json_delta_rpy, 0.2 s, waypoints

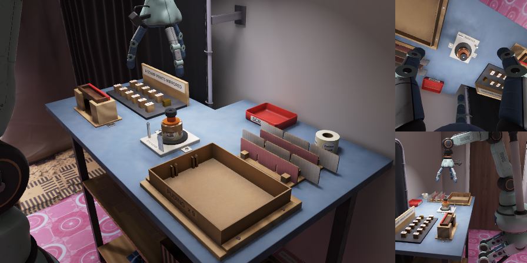R 403 154 237, 0 0 -100, 12 99 0, 142, tips 0 -81 147, 70 40 147, -70 40 147. Base. Camera -21 -557 481, 52 71 -47, 80 -60 -3

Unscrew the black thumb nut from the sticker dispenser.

{"arm": {"position": {"x": 4.3, "y": 4.0, "z": -9.0}, "rotation": {"roll": 0.0, "pitch": 0.0, "yaw": -22.5}, "grip": 0.87, "thumb": {"thumb_x": 0.0, "thumb_y": 10.7, "thumb_z": -0.2}, "index": {"index_x": -10.0, "index_y": -6.0, "index_z": 0.0}, "middle": {"middle_x": 10.0, "middle_y": -6.0, "middle_z": 0.0}}}
